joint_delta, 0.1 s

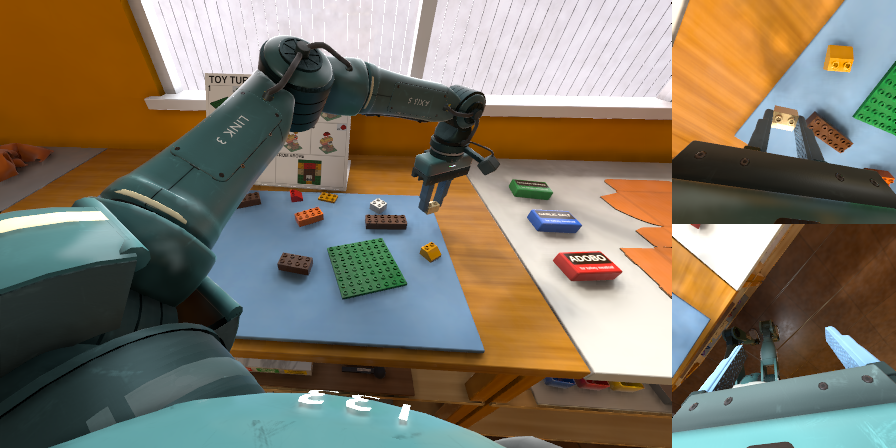R joints -9 130 33 103 -47 97 -149, 359 -319 300, 0 0 -100, 0 -100 0, 110. L joints 108 18 -123 58 -60 77 -86, 599 167 69, 0 0 -100, -88 47 0, 30. Torso joints 260. Base. Head 38 41. Camera 96 51 416, 59 46 -66, 61 -79 0

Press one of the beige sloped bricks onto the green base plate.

L527549512606473490415470 B500500500 E500500
